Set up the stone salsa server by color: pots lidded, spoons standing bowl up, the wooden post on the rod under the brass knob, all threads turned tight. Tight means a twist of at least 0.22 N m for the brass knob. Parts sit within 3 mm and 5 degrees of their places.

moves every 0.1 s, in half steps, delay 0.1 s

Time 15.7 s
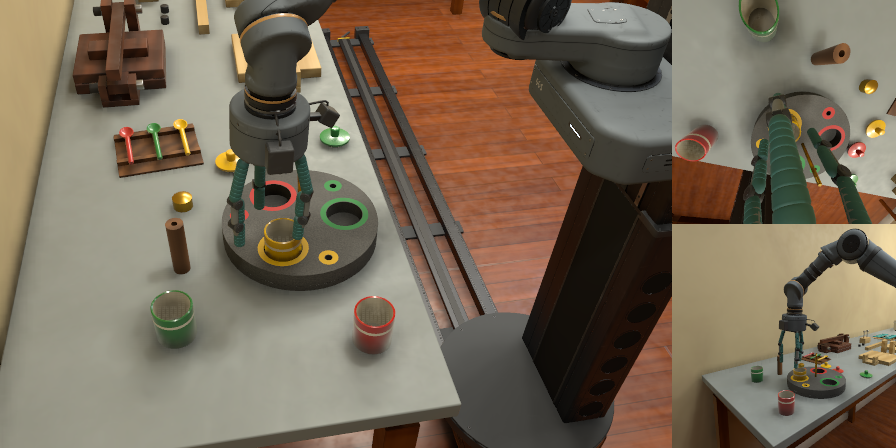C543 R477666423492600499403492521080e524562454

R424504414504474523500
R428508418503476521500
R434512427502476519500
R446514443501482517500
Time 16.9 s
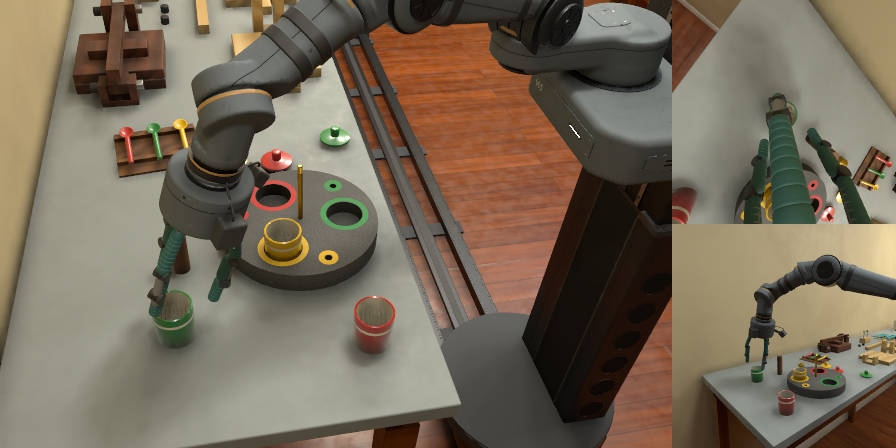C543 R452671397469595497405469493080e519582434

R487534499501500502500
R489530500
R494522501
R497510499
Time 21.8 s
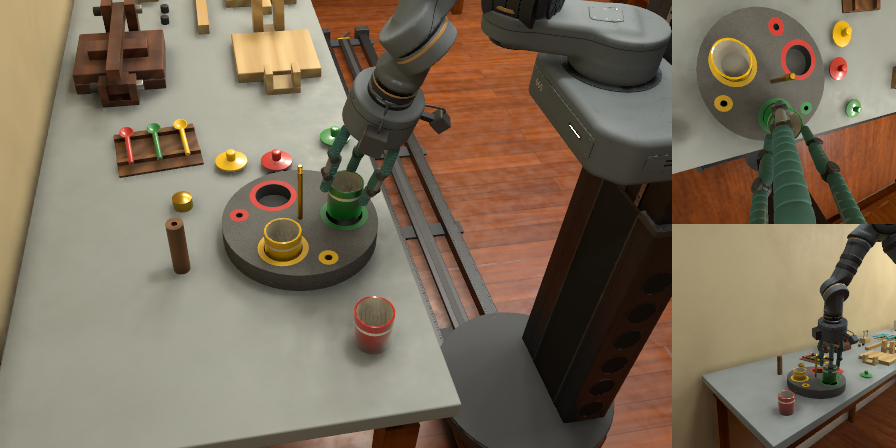C543 R508668451477595521428469562056e545548462

R500510500
R500510500
R500512500
R500512500
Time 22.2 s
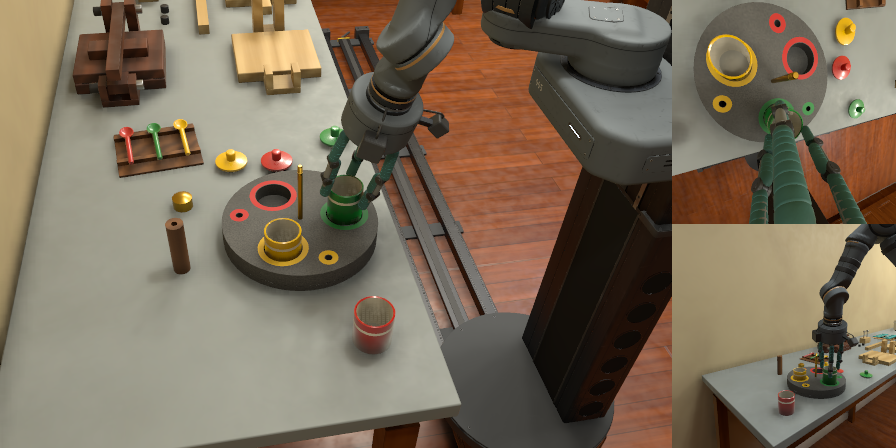C543 R508670452477595521428469562056e544550461

R500510500
R500510500
R500510500
R500510500
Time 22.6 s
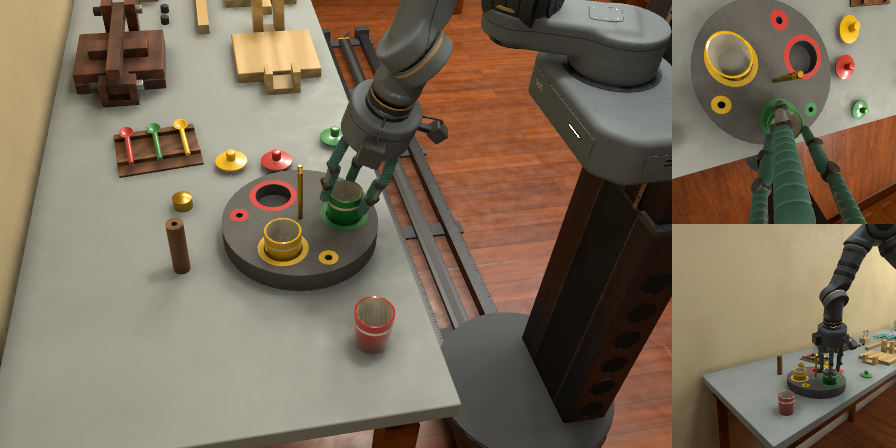C543 R508673452477595521428469562056e543551460

R500510500
R502510499
R502506499
R500502500
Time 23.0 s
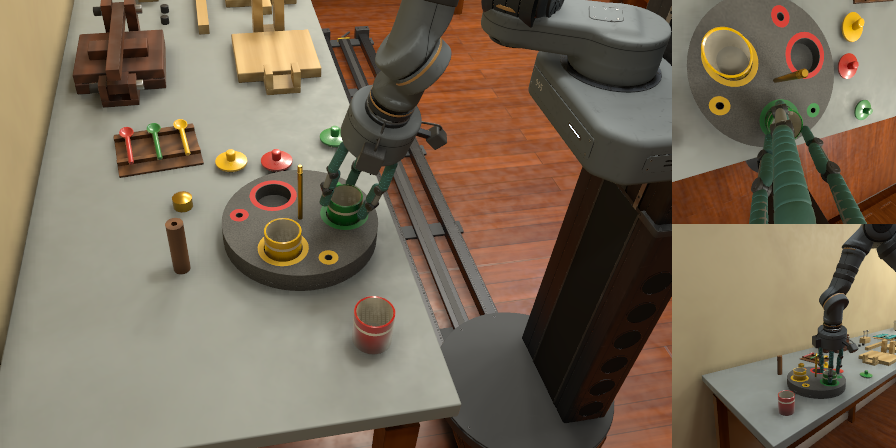C543 R508675452477595521428469562056e542553459

hold
hold
R500500500500500500518
hold
hold
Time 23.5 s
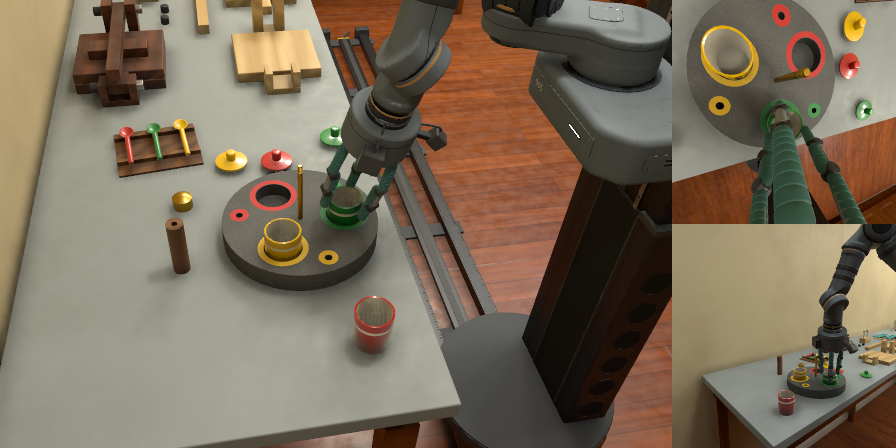C543 R508676452477595521428469562056e542553459

hold
hold
hold
hold
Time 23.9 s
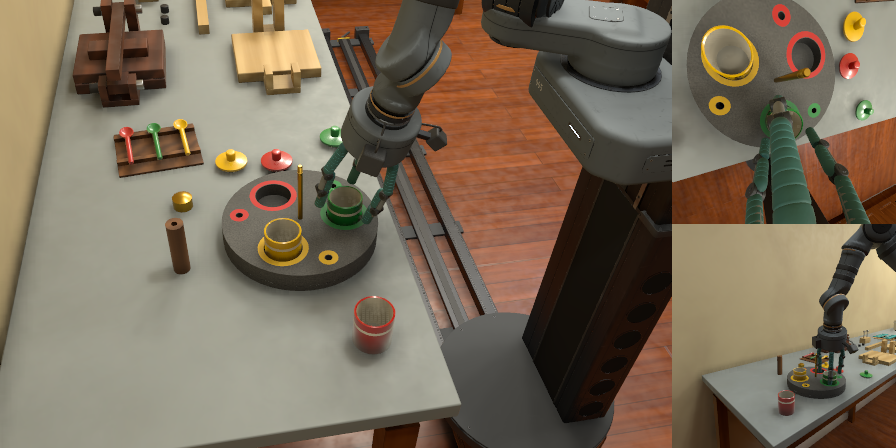C543 R508676452477595521428469562074e542553459

R504486494
R511464484
R519454459497494497500
R524458430493486490500
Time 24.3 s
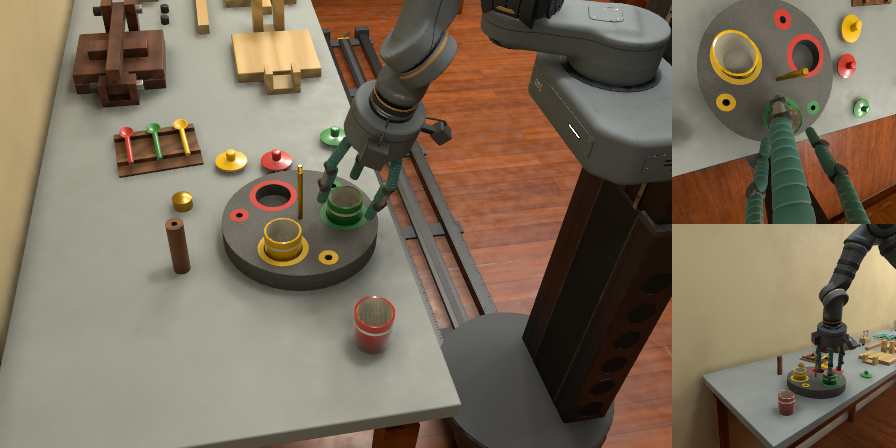C543 R510671449477595520427470562074e544551459

R520472408493482485500
R515488397493480484500
R512498396491478484500
R512500394491478484500
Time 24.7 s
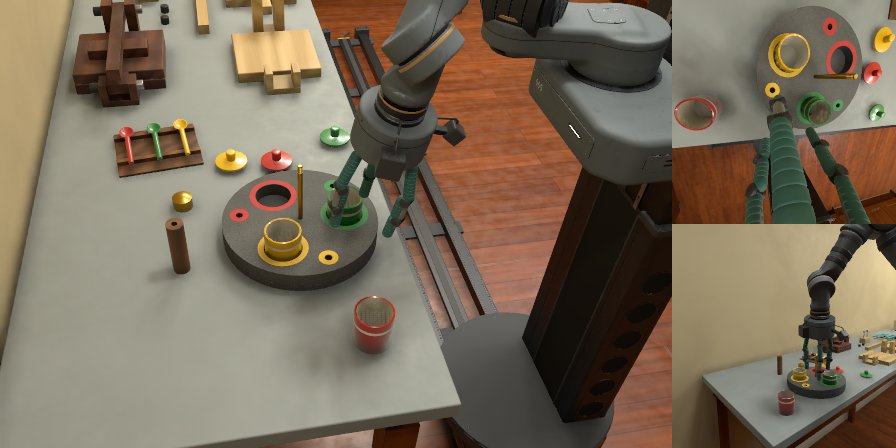C543 R514665429485598512417481552074e547548454

R511504397491480484500
R509510397489480485500
R507520407490480487500
R508530424491482489500
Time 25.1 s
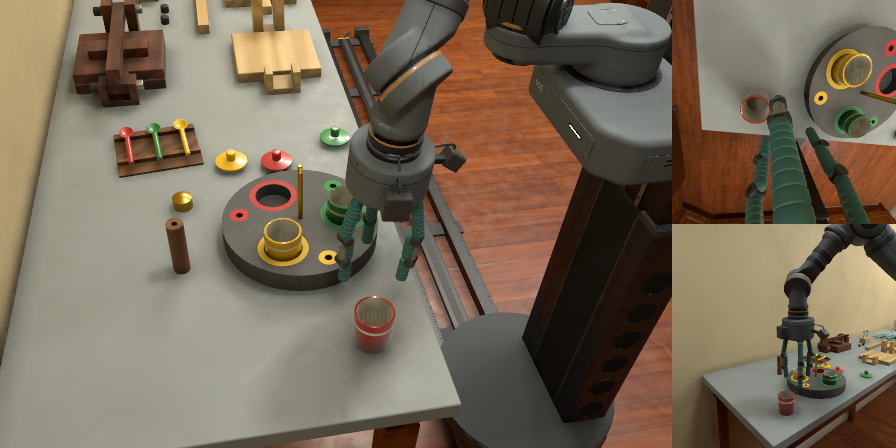C543 R516667406496600504408495539074e544553443

R506532449494488492500
R502528475496494495500
R500518491
R499508498
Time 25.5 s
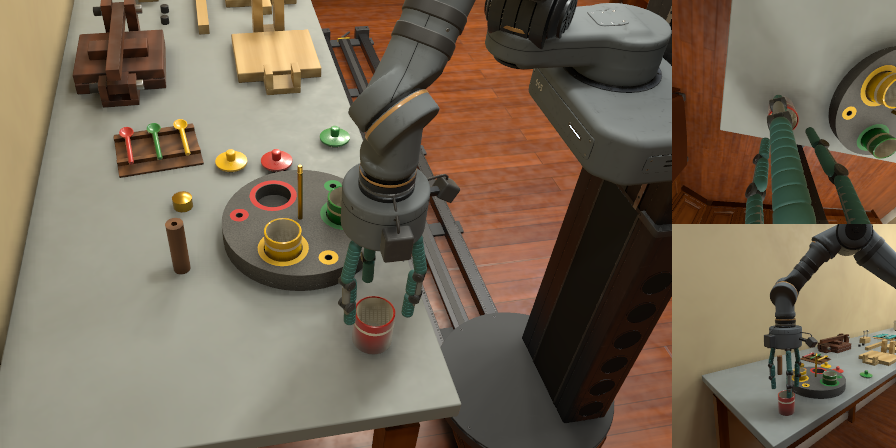C543 R517673397501600501405501532074e541560434

hold
hold
R500516500
R503532501498498501500
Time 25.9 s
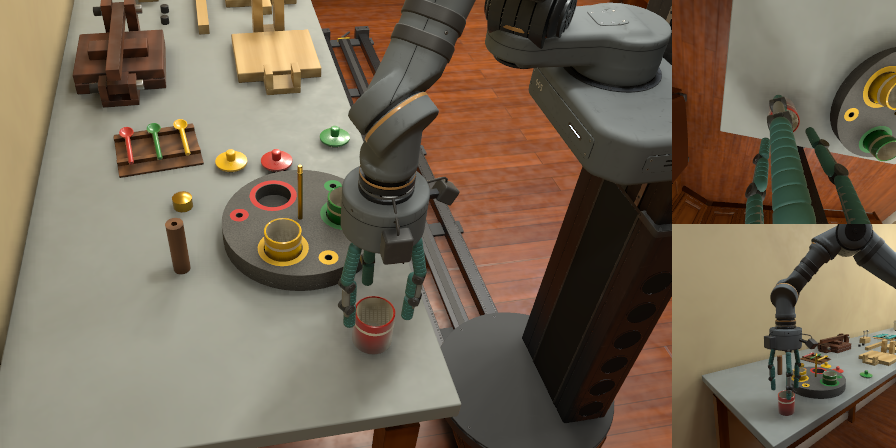C543 R517674396501600500405501533074e540561434

R503536501e494522496
R500530500
R500518500
hold
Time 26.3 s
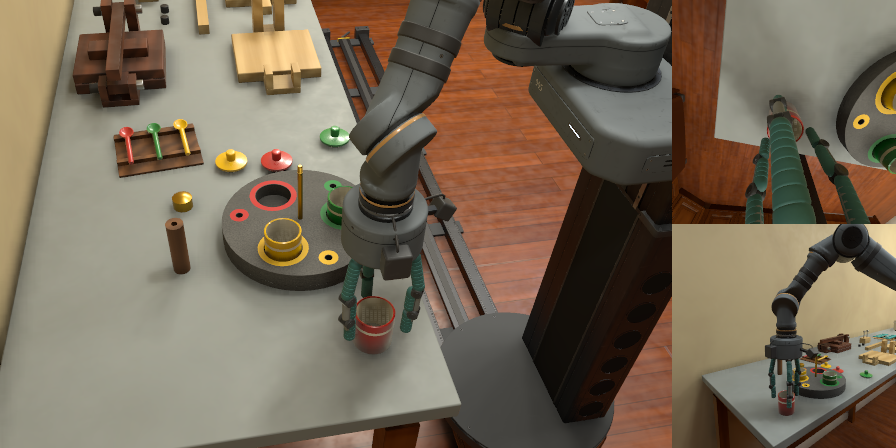C543 R517681397501600499405501532074e539565433

hold
R500500500
R500500500500500500460
R500500500500500500460
R500500500500500500460
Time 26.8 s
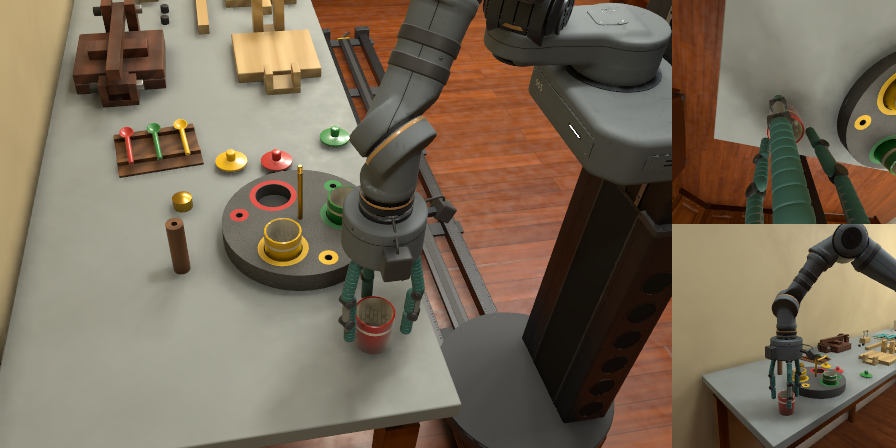C543 R517681397501600499405501532074e539565433

R500500500500500500460
R500500500500500500460
R500500500500500500460
R500500500500500500490
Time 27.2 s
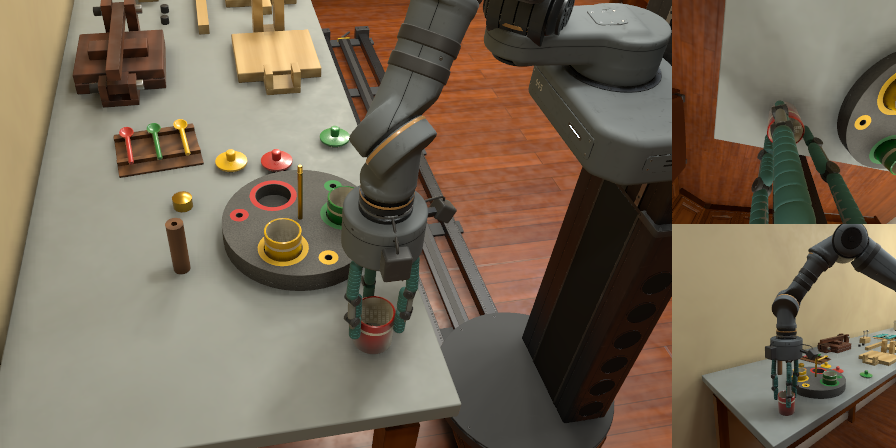C543 R517681397501600499405501532055e539565433

R500500500500500500490
R499498503500500500490
R493478510
R484456518
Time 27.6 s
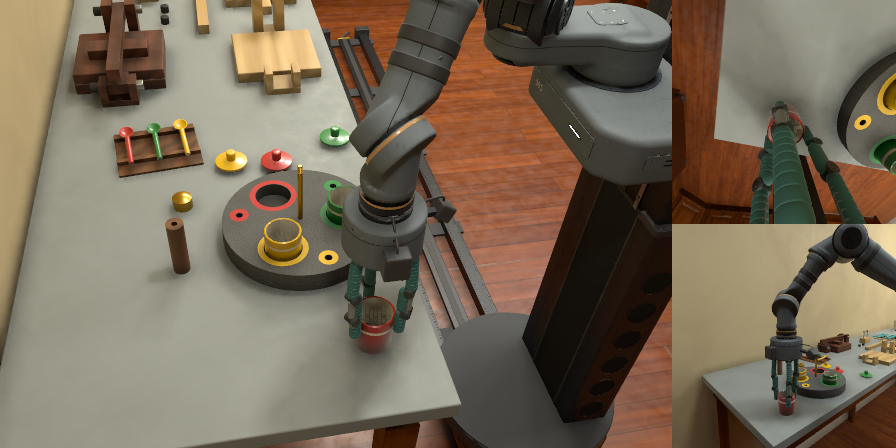C543 R517681397501600499405501532054e539565433

R470436535
R459428551
R451430561502500499500
R444436567
